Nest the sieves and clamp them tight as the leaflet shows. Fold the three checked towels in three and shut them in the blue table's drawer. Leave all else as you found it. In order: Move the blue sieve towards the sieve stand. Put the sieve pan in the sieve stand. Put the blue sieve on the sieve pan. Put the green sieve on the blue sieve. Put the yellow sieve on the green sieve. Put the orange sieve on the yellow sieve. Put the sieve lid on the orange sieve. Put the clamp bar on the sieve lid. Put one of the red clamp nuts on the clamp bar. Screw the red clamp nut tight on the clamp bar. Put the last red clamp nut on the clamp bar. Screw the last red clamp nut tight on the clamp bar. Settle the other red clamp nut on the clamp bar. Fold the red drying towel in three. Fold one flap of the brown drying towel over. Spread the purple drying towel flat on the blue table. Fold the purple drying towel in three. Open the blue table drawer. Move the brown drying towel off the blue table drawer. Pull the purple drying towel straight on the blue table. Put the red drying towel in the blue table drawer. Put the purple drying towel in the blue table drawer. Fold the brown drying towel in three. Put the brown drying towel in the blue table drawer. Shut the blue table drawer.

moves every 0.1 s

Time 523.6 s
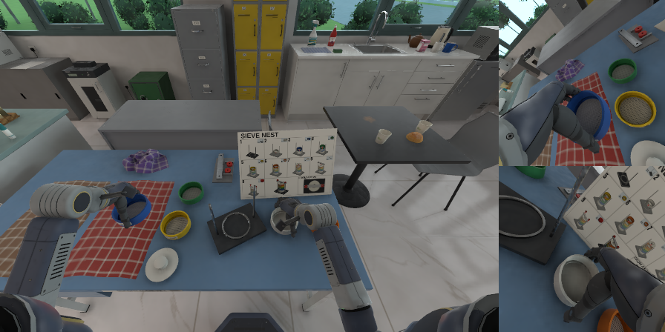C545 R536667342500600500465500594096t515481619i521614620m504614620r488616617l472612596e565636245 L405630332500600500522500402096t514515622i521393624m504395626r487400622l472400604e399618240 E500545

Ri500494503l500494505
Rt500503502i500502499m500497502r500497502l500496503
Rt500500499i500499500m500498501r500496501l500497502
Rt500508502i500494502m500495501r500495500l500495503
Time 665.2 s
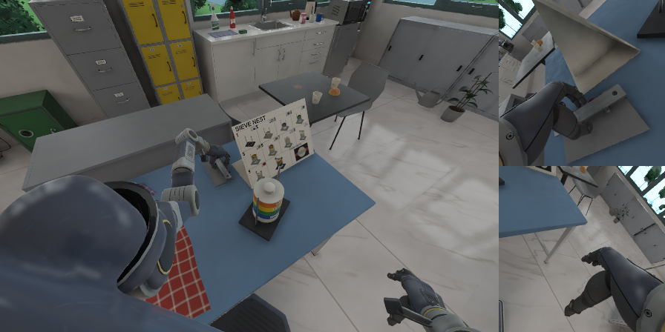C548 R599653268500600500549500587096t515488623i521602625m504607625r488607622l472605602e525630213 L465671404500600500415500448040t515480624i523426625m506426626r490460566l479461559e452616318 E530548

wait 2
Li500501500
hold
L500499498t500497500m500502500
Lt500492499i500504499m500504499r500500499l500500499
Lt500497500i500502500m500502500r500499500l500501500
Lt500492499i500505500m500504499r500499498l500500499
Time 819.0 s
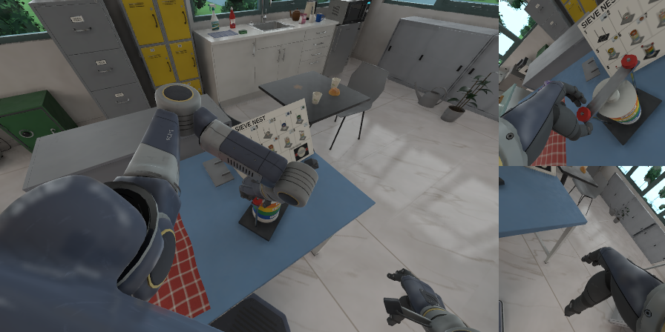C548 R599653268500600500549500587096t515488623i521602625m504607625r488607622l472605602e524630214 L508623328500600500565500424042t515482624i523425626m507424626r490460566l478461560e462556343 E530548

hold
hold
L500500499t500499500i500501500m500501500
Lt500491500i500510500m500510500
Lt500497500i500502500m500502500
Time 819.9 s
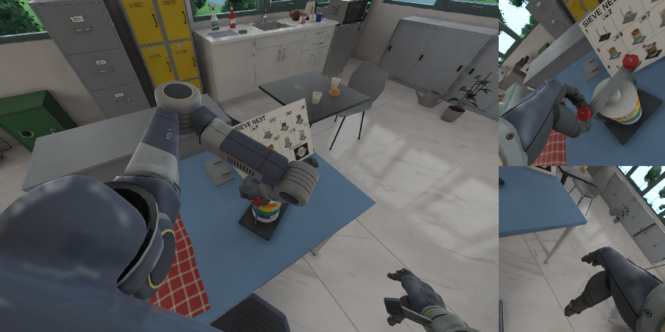C548 R599653268500600500549500587096t515488623i521602625m504607625r488607622l472605602e525631214 L508623327500600500565500424026t515475624i524434626m507433626r490460566l479461559e462556343 E530548

Lt500492498i500501499m500503498r500500499l500500499
Lt501484496i499506498m499507497r500500497l500500497
Lt501481495i499508498m499509497l501500497
Lr500500497
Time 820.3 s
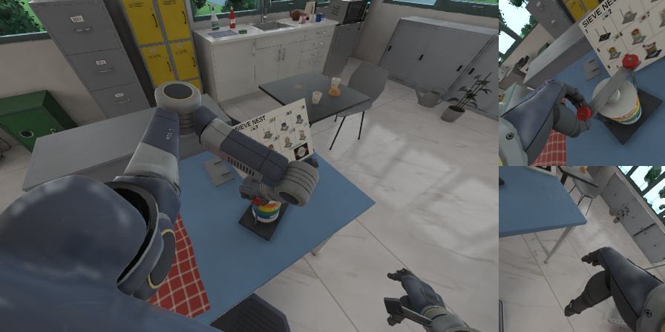C548 R599653268500600500549500587096t515488623i521602625m504607625r488607622l472605602e524631214 L508623327500600500565500424023t516472624i523435625m506433625r490460563l479461557e462556343 E530548

Lt501485496r500500497l501499497
Lt501488497i499505499m500507498
Lr500500497l500500498
Lr500499497l500500498
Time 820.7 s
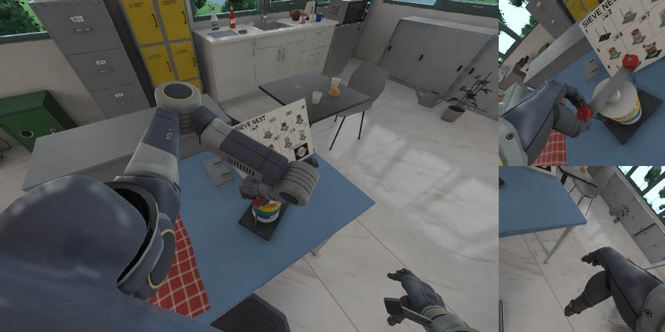C548 R599653268500600500549500587096t515488623i521602625m504607625r488607622l472605602e525631214 L508623327500600500565500424024t516473624i523435625m506433625r490460560l479460554e462556343 E530548

Lt500487497l500500498
L499499499500502500500
L499499499500504500500r500499498l500499499e500492499
L500500499500509500500e498480499
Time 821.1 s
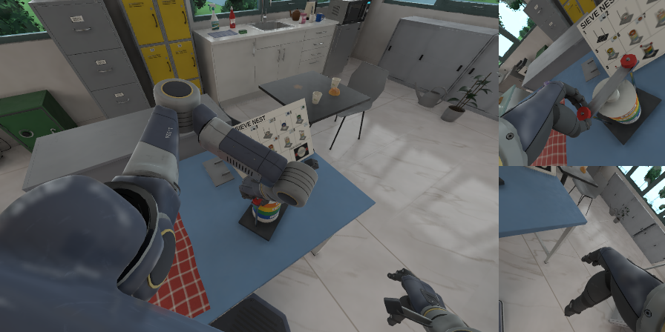C548 R599653268500600500549500587096t515488623i521602625m504607625r488607622l472605602e524631214 L508623327500600500562500421024t516473624i523435625m506433625r490459557l479460552e462554343 E530548

L500500499500515500500t500486496l500499499e499470496
L500499499500519500500t500487497r499499499l500499499e496471495
L500499499500523500500
L500500499500525500500i500505499r500499499
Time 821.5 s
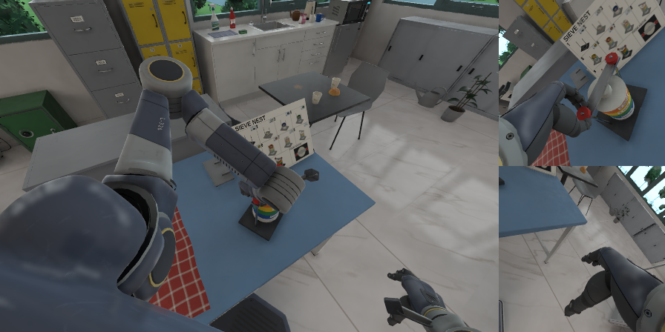C548 R599653268500600500549500587096t515488623i521602625m504607625r488607622l472605602e525631214 L508623327500600500535500406024t516473624i523435625m506433625r490458556l478458551e460544341 E530548

L499500499500525500500
L499499499500524500500
L500499499500524499500t499485495
L500500499500523499500t499484495i499506498m500508497e469502496
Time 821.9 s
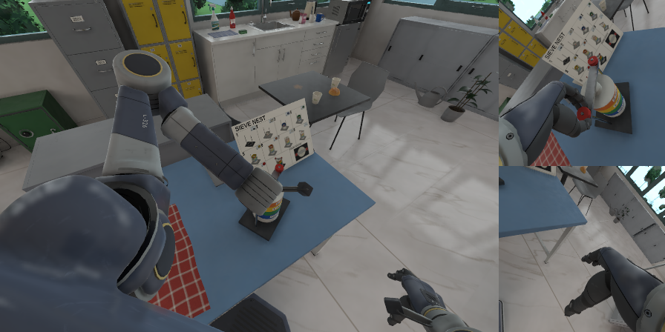C548 R599653268500600500549500587096t515488623i521602625m504607625r488607622l472605602e525631214 L508623327500600500499500400024t516473624i524435625m506434625r490458556l478458551e450541340 E530548

L499500499500521500500t498486496i499505498m500506497e469510496
L499499499500516500500t499484495i499506498m500508497
L500499499501510500500t499481495i499507498m500509497e483507498
L500499499501505500500
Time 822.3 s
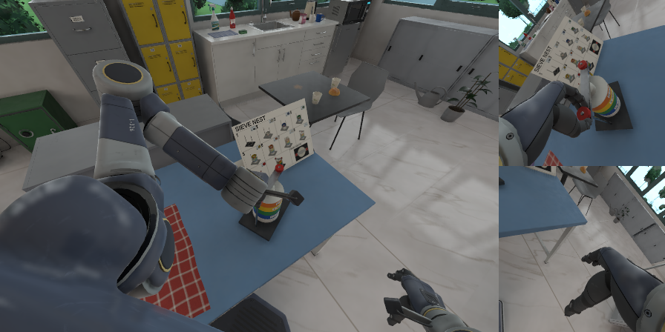C548 R599653268500600500549500587096t515488623i521602625m504607625r488607622l472605602e525631214 L508623327500600500479500402023t516473624i523435625m506434625r490458556l478458551e440544338 E530548

hold
Lt498482494i499508498
hold
hold
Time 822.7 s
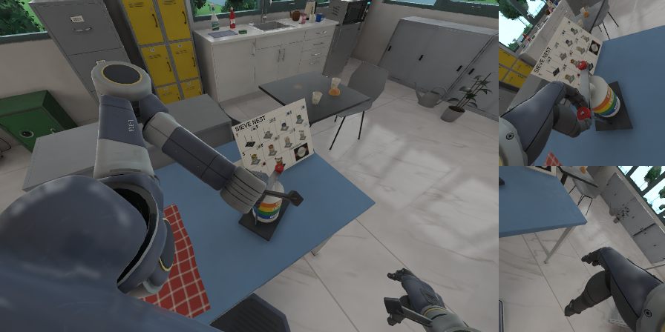C548 R599653268500600500549500587096t515488623i521602625m504607625r488607622l472605602e525631214 L508623327500600500477500403023t516473624i523435625m506434625r490458556l478458551e439545338 E530548

L499499500500502500500t498483495i499507498m500508497
L499499500500505500500
L499499499500509500500e484505495
L499499499500514500500e474512492
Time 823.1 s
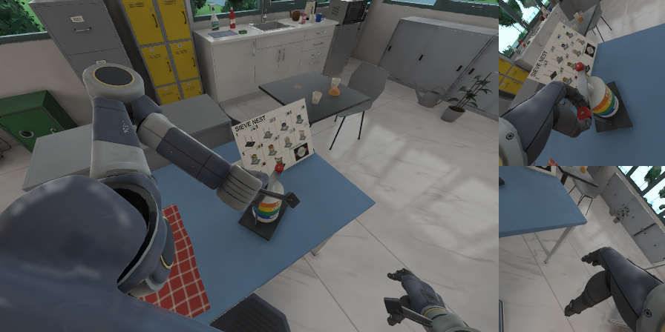C548 R599653268500600500549500587096t515488623i521602625m504607625r488607622l472605602e525630214 L508623327500600500468500405023t516473624i523436625m506434625r490458556l478458551e436545337 E530548

L499499499500520499500
L499499499500524499500e464504481
L499499499500525500500e464502480
L499499499500525500500
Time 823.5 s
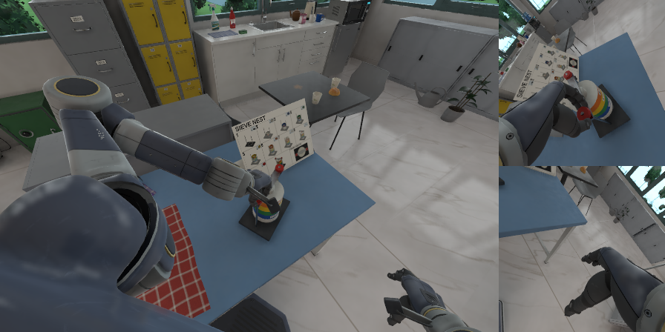C548 R599653268500600500549500587096t515488623i521602625m504607625r488607622l472605602e525631214 L508623327500600500441500419023t516473624i523435625m506434625r490458556l478458551e422548330 E530548

L499499499500525500500e474493479
L499500499500525500500e476498481
L499499500500524499500e479501482
L499499500500521499500e487497487
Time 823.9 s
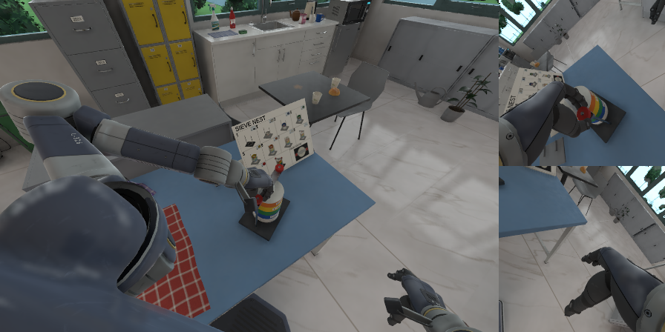C548 R599653268500600500549500587096t515488623i521602625m504607625r488607622l472605602e525630214 L508623326500600499414500449023t516473624i523435625m506434625r490458556l478458551e412546323 E530548

L500499500500516499500e493496492
L500499500501511500500e496499496
L500499500501506500500t497482495
hold
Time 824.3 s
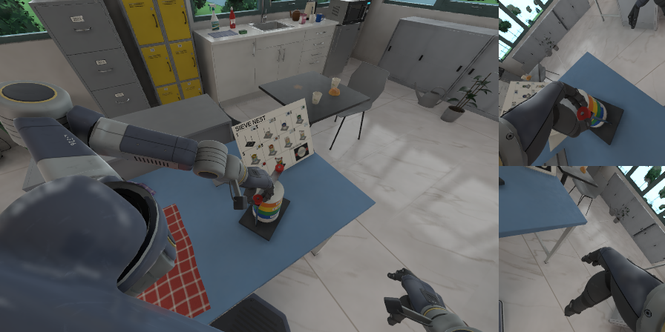C548 R599653268500600500549500587096t515488623i521602625m504607625r488607622l472605602e525631214 L508623327500600500408500461023t516473624i523435625m506434625r490458556l478458551e410545321 E530548

hold
L500499500500503500500
L500499500500506500500
L500500500500511500500t497483495e497502498
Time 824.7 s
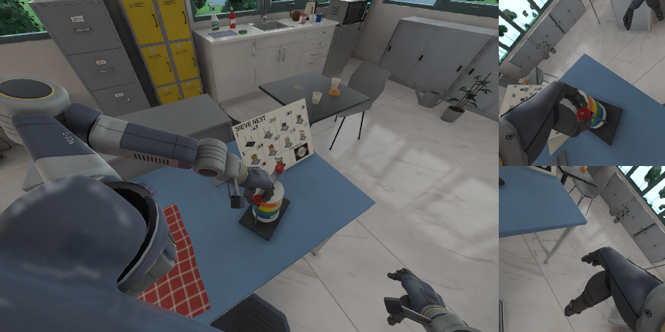C548 R599653268500600500549500587096t515488623i521602625m504607625r488607622l472605602e525631214 L508623326500600500405500467023t516473624i523435625m506434625r490458556l478458551e410544320 E530548

L499500500500517500500e495507497
L499499500500521500500
L500499500500524500500
L500499500500525500500
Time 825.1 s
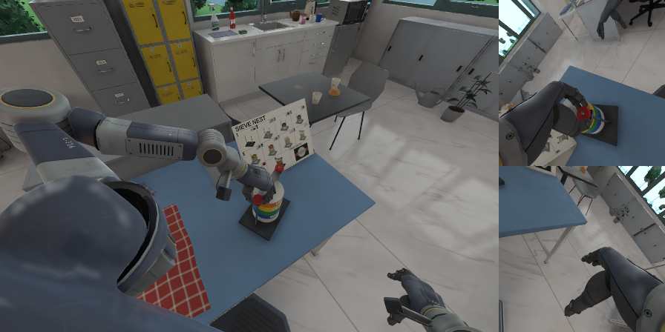C548 R599653268500600500549500587096t515488623i521602625m504607625r488607622l472605602e525631214 L508623326499600500400499499023t515473624i523435625m506433625r490458556l478458551e409548320 E530548

L500499500500525499500
L500499500500526499500
L500499500500526499500e508520509
L500499500500523500500
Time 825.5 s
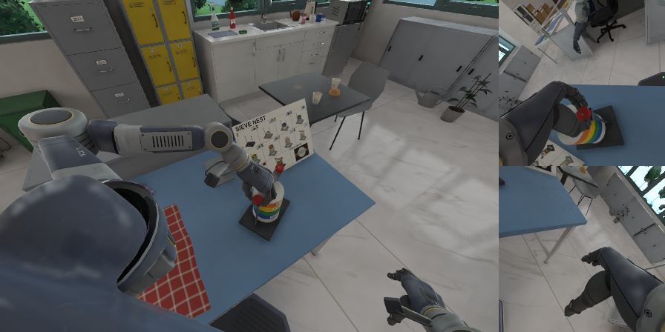C548 R599653268500600500549500587096t515488623i521602625m504607625r488607622l472605602e525631214 L507623326500600500406500535023t515472624i523435625m506433625r490458556l478458551e409559322 E530548

L501499500500519500500
L501499500500514500500
L501499500500509500500
hold
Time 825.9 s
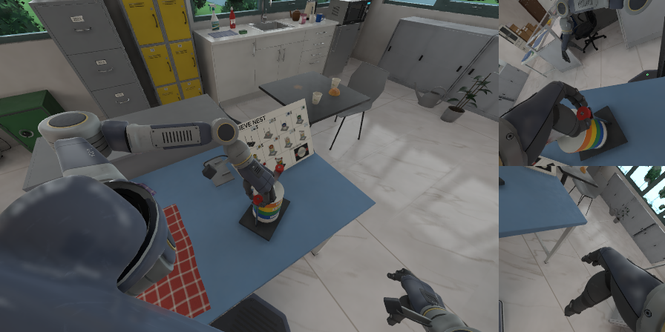C548 R599653268500600500549500587096t515488623i521602625m504607625r488607622l472605602e525631214 L507623326500600500414500551023t515472624i523435625m506433625r490458556l478458551e413562325 E530548

L501499499500502500500
hold
hold
L501499500500502500500
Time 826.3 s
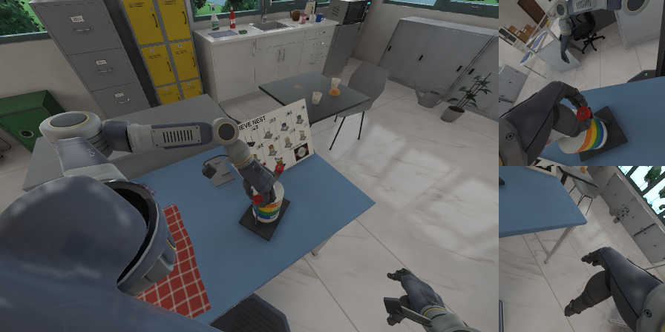C548 R599653268500600500549500587096t515488623i521602625m504607625r488607622l472605602e525631214 L507623326500600500415500552023t515472624i523435625m506433625r490458556l478458551e413562325 E530548

L501499500500506500500
L501499500500512500500
L501499500500517500500
L501499500500521500500e515502512
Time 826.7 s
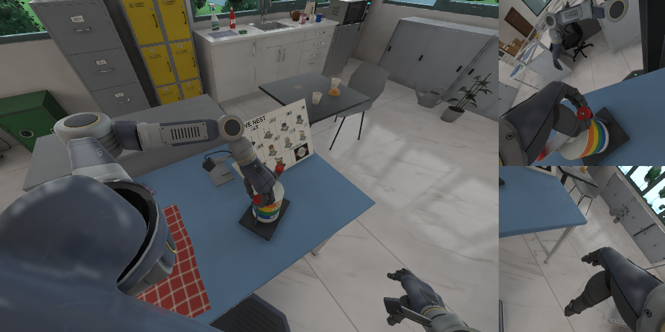C548 R599653268500600500549500587096t515488623i521602625m504607625r488607622l472605602e525630214 L507623327500600500427500568023t515472624i523435625m506433625r490458556l478458551e416564328 E530548

L501499500500524500500
L501499500500525500500t496484495i499507498m501509497
L501499500500525500500e523501514
L501499499500526500500
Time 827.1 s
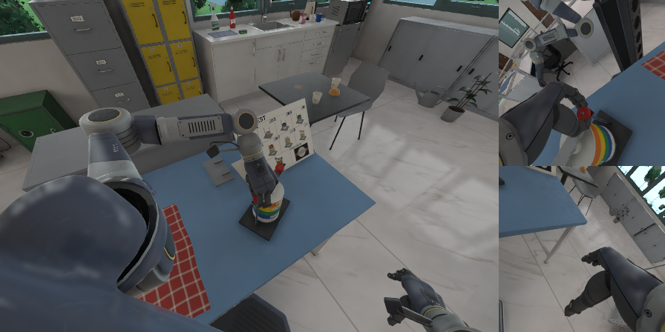C548 R599653268500600500549500587096t515488623i521602625m504607625r488607622l472605602e525630214 L507623327500600500456500590023t515472624i524435625m507433626r490458556l478458551e425565333 E530548

L501499499500525500500
L501499499500523500500e520497510
L501499499500520500500
L501499499500514500500t498485495
